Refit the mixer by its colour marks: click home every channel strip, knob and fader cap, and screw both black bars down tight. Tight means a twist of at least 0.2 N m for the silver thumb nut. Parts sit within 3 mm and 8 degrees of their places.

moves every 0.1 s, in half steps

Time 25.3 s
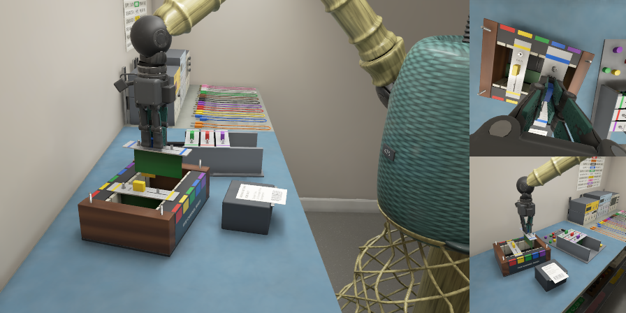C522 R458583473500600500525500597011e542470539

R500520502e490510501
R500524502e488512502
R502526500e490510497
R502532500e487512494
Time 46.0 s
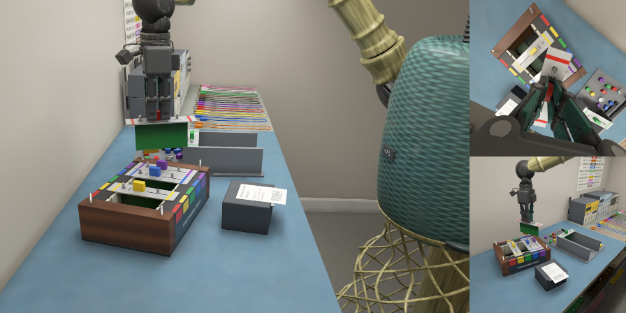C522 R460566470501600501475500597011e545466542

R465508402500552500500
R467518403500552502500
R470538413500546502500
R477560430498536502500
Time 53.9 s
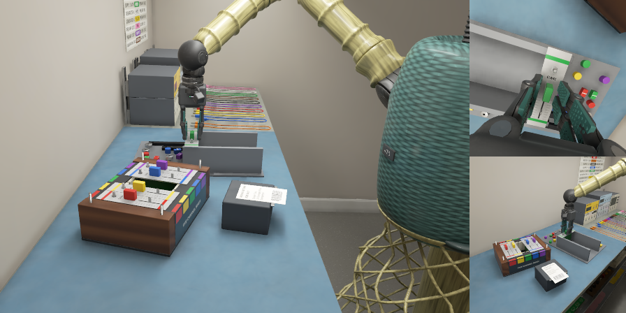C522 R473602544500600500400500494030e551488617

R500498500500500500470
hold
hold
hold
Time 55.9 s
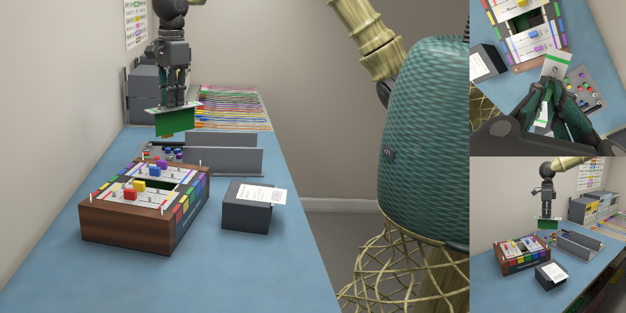C522 R464567502501600500440500580011e551464574

R478500406500564502500
R479498404500564500500
R479500404500562500500e488502397
R478510406500562500500e489510397
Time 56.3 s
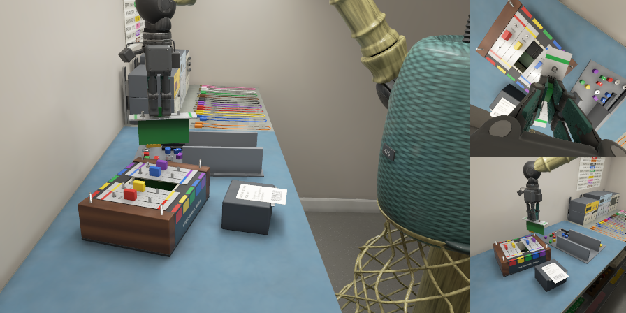C522 R459567481501600501483499599011e548463549

R480522410498562502500e489516397
R483542417500556502500
R485560431500546500500
R490566457498528500500
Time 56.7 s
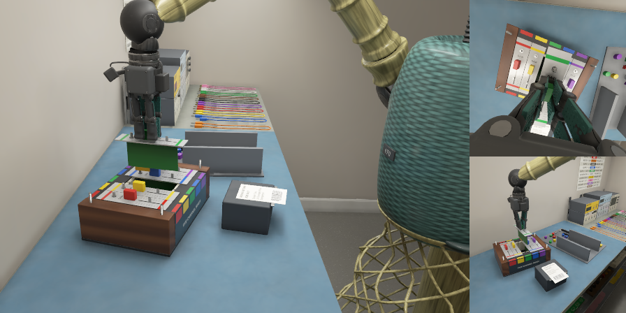C522 R456577464502600501521499598011e545468528

R494556485498512502500
R500530500
hold
R502500500500500500500
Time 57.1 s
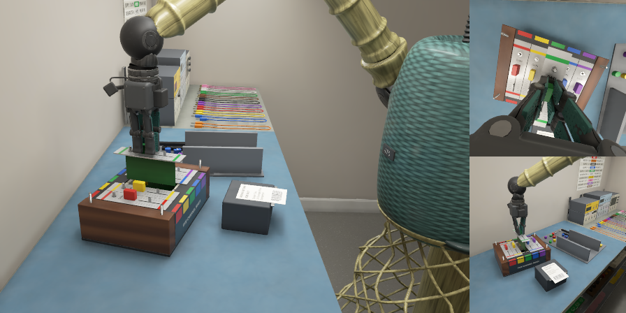C522 R455583463500600500524500597011e543471525

hold
hold
hold
hold
R500498502
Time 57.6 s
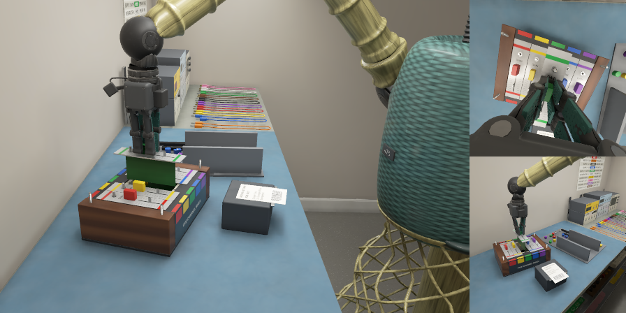C522 R455583463501600500524500597011e543471525

hold
hold
hold
R502508498
R502518498
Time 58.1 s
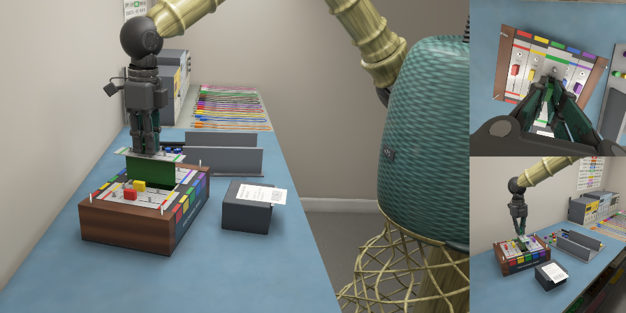C522 R455583463501600500524500597011e543471525

R500524500
R500528500
R500532500
R502536500
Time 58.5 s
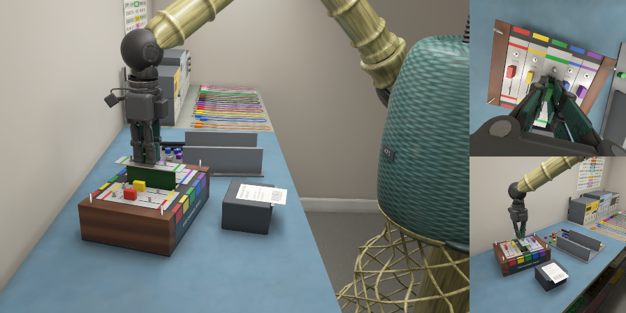C522 R455589463501600500524500597011e541473523

R500538500
R500538500
R502534500
R502528500e488514502
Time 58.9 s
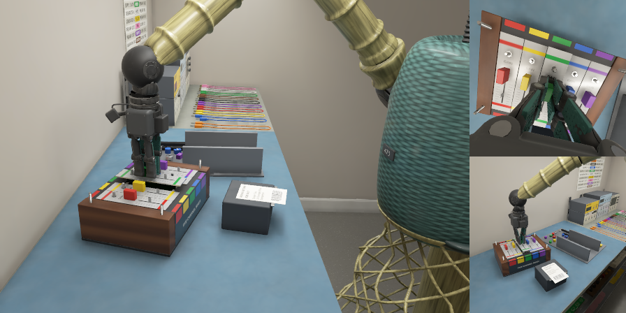C522 R455599463501600500524500597011e538477522

R502522500
R500518500
R500518500
R502522500
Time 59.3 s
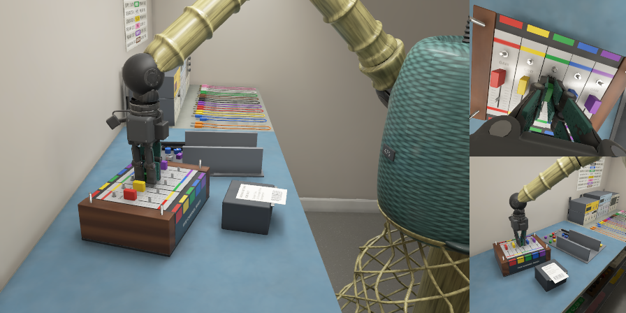C522 R455602463500600500524500597011e537478522

R502530500
R502536500
R502536502
hold
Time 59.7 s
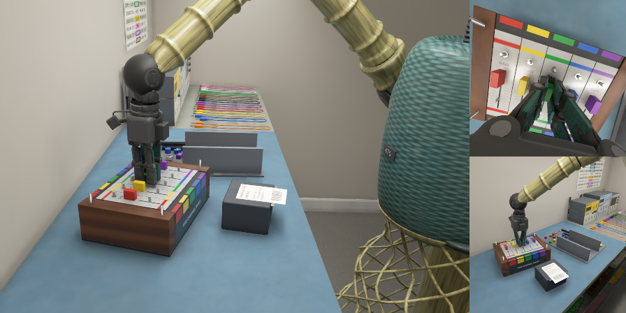C522 R455602463500600500524500597011e537479522

hold
R502526502
R502516500
R502506500
R502496500
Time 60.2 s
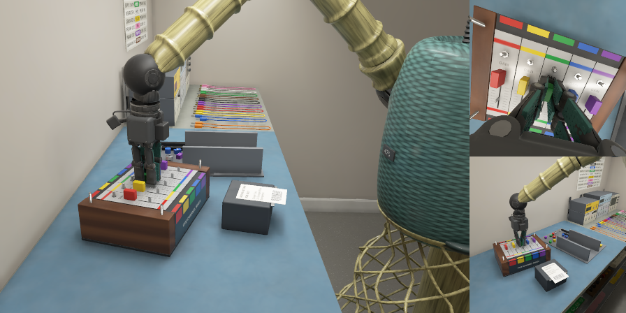C522 R455602463500600500524500597011e537478522

R502494500
hold
hold
R502494500500500498513
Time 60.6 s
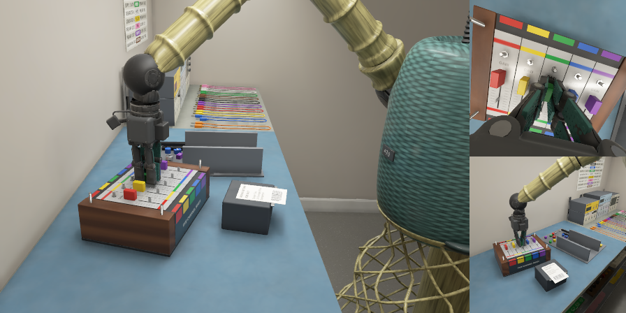C522 R455602463500600500524500597011e538478522

hold
hold
hold
R500486500
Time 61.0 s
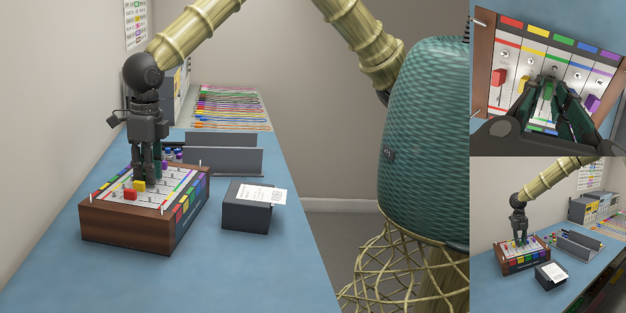C522 R455601463501600500524500597024e537478522

R500458500
R497432510
R492420529
R485434554e514474547
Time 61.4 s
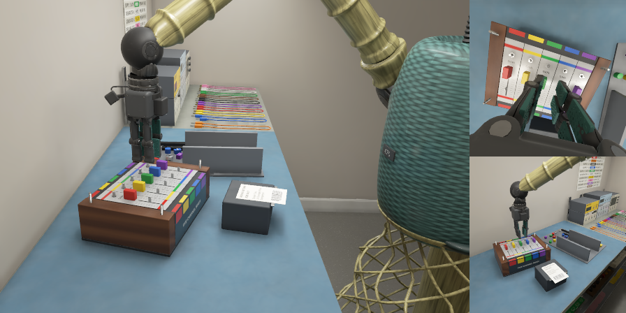C522 R454586467500600500524500597024e541473525

R476462580e502484560
R472490596502498500500e492494566
R471502601e490498564
R471506603500498500500e492502562
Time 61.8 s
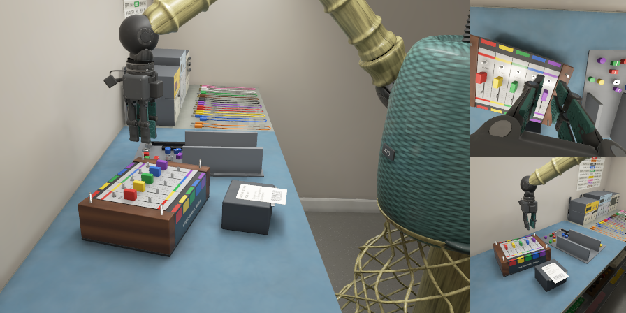C522 R448584488501600500523500597024e541470539

R473510600e492506562
R473516598e489510558
R472522596e487514556
R472532594502498502500e485518552
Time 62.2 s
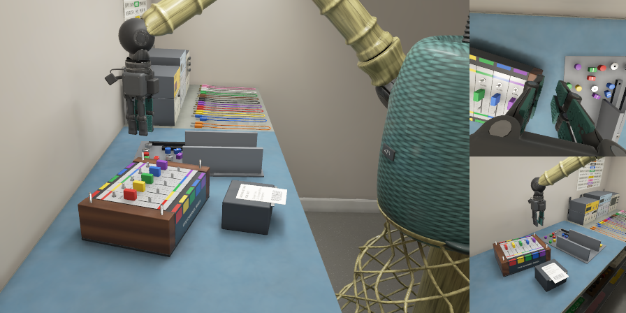C522 R442588509501600500523500597024e539472552

R474540592
R477552584
R480566575
R483578559
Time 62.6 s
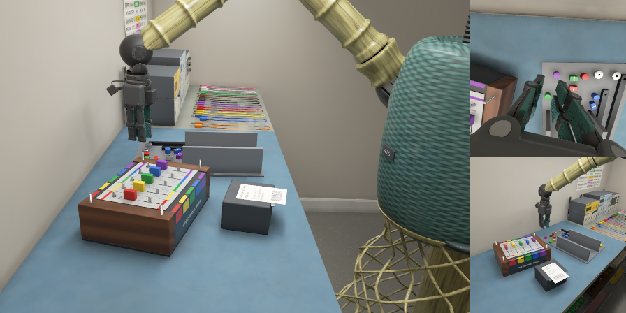C522 R437600527500600500522500598024e534479562

R487586542
R493582527500498500500e468542514
R498566512e475534509
R501542504e484522502
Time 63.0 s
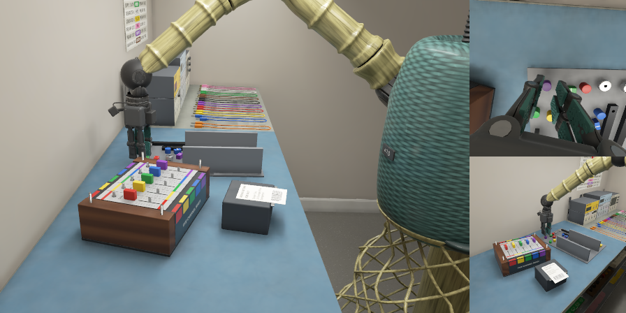C522 R436617532501600500521500598024e527487565

R502516500
hold
hold
hold
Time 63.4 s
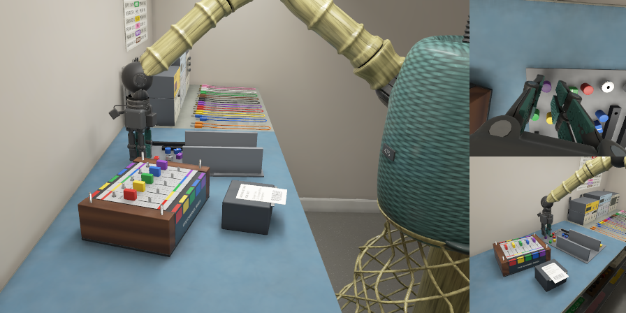C522 R436617532500600500521500598024e527488565

hold
R500500498
R499500496
hold
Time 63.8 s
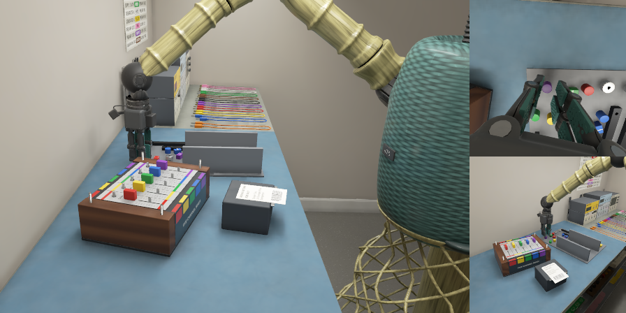C522 R436618532500600500521500598024e526488565

hold
hold
hold
Re497510527
Re495522555
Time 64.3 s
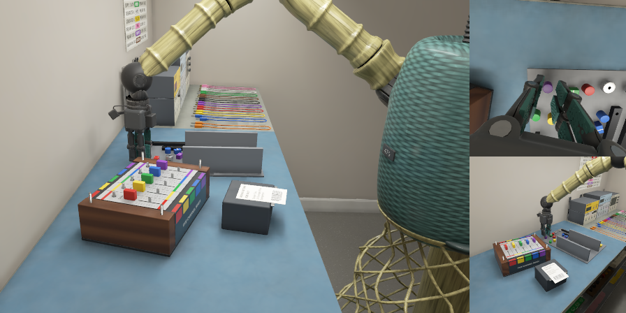C522 R436618531500600500521500598024e526489567

Re493530568
R500500500e493534568
Re493538568
Re492544566
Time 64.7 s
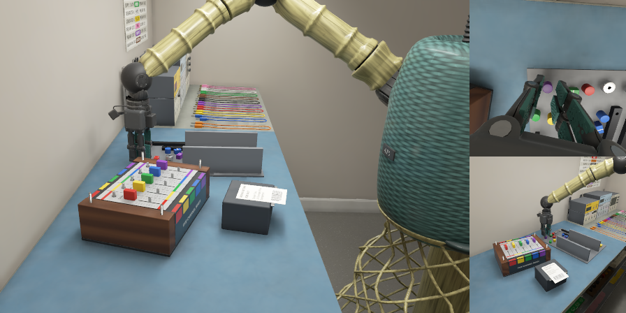C522 R436618531500600500521500598024e525496581

Re494546563
Re494552561
Re494554559
R502500498e493558555
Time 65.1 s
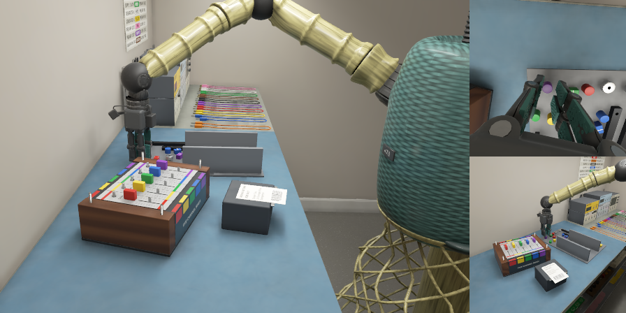C522 R436618532500600500521500598024e524507594

Re495560555
Re495564551
Re494562543
Re496552533
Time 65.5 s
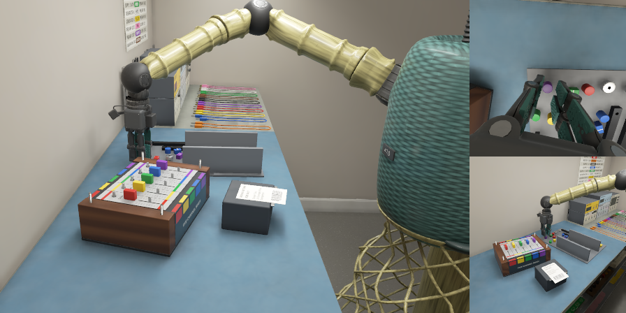C522 R436618532500600500521500598024e522520605

hold
hold
hold
R502510498
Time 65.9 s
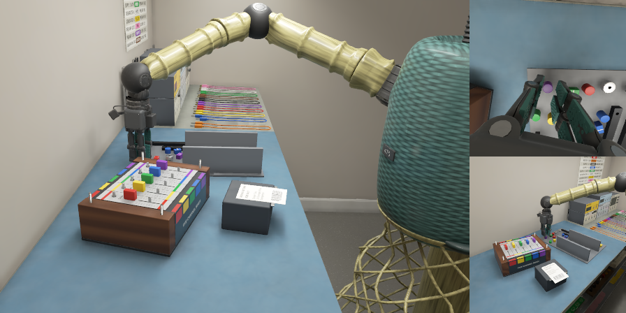C522 R436618532500600500521500598024e522523607

R502522500
R502528500e494516501
R502524500
R502514500
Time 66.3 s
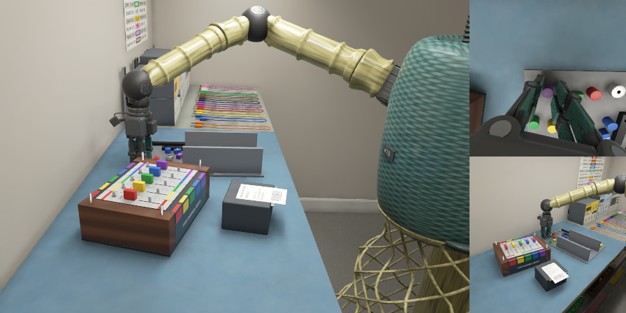C522 R436623532500600500521500598024e521526607

hold
hold
R500500498500500500476
hold
R500500500
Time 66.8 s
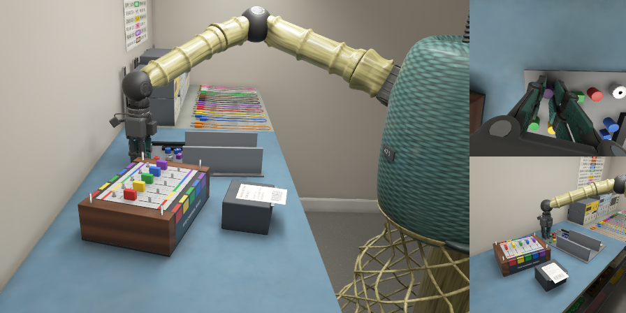C522 R436623532500600500521500598016e521526607

hold
R500494500
R502468498
R501438494e510474503
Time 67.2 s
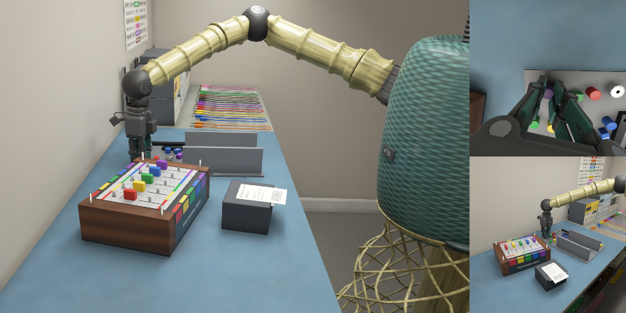C522 R436621532500600500521500598015e522524607

R504412487e512468500
R507402477e513458492
R513402460500502500500e512452482
R519410443e504456471
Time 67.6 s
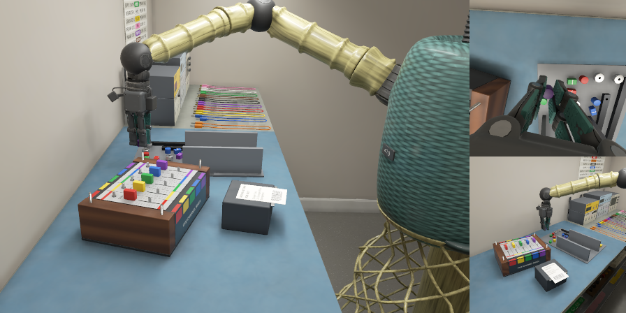C522 R437601527500600500522500598015e524516605

R526432424e497462460
R529456412502502498500e490472451
R531478399e484478442
R533494397500502498500e484484440
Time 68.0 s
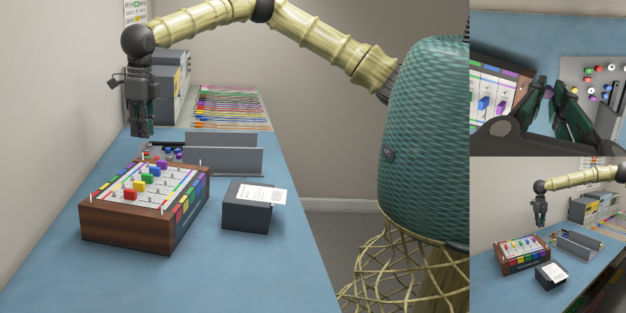C522 R443590508500600501523499597015e523509595

R535506399e482490440
R532512405498502500500e482494442
R524520424e484500454
R516526452e488506471
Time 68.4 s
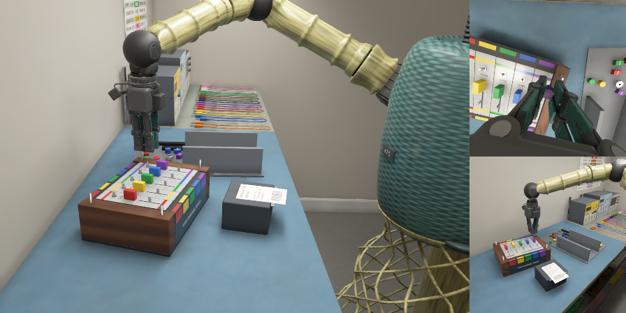C522 R450593489501600501524499597015e519507583

R507518479e492506487
hold
hold
hold
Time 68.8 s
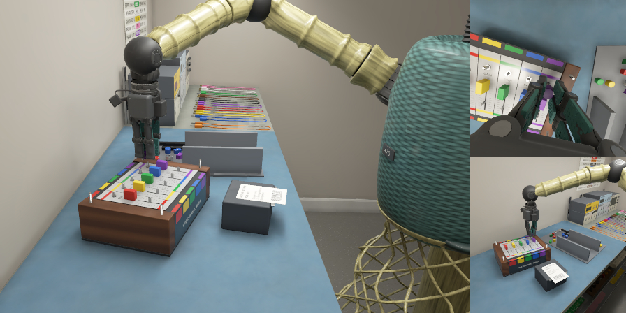C522 R451595486501600500524500597015e518508581

R500508500
R498518500
R498522500
R500520500
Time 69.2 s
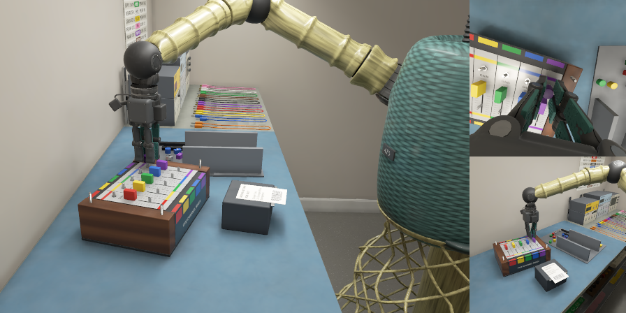C522 R451598486501600500524500597015e518509581

R502522500
R502530500e492516499
R500530498e492518499
R500532498e492518499
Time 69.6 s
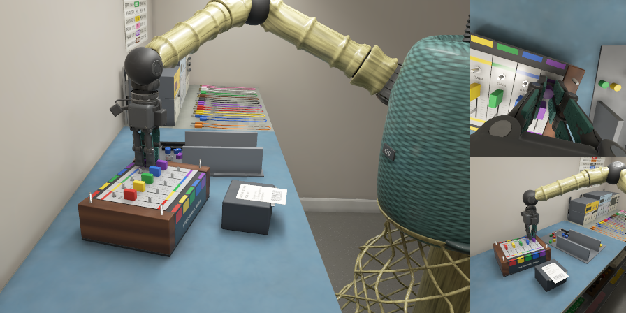C522 R451601486500600500524500597015e517510581

R500534500
R500536500
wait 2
R500526498
R500516498
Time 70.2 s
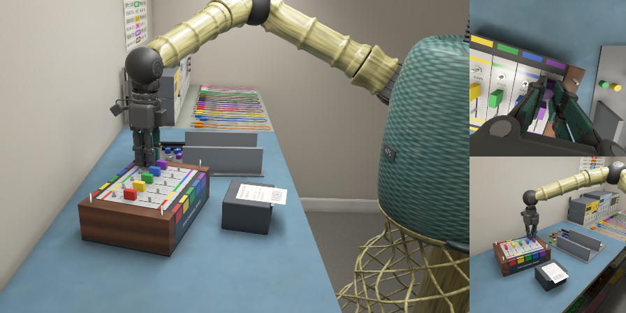C522 R451601486500600500524500597015e517511581

R500506498
R500498498
R500496498
hold
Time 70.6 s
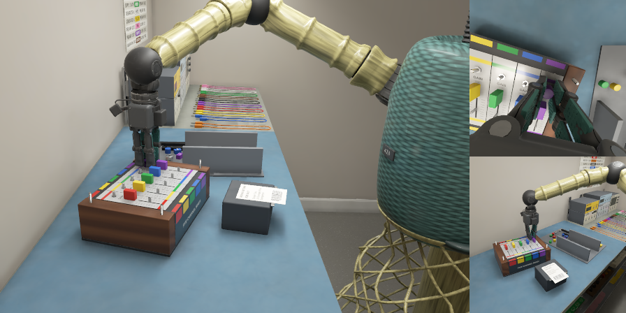C522 R451601486500600500524500597015e517510580

hold
R500494498500500500510
R500494498500500500509
hold
R502500500
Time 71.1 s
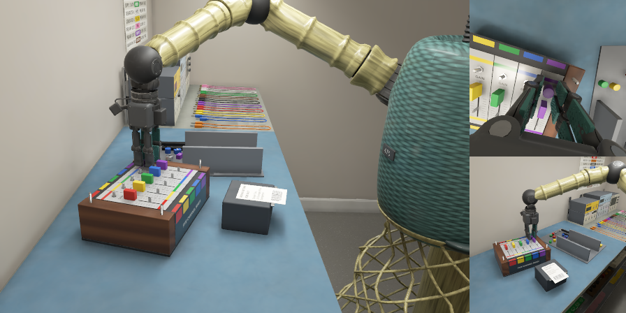C522 R451600486500600500524500597024e517509580

R500486500
R500458500e506488503
R502438516e514480518
R506440546e524478541
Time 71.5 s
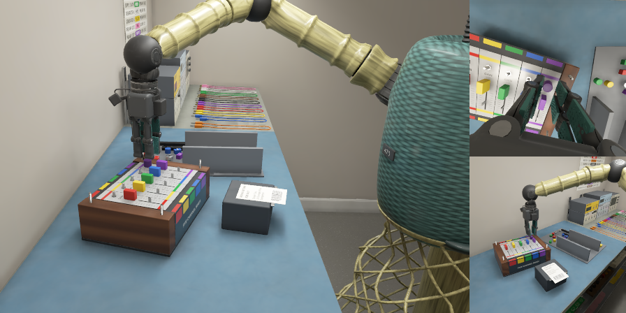C522 R451593487500600500524500597024e519507582

R506460574e528486561
R506488592500498500500e530498575
R507516598e528510579
R507532598500498500500e527518579
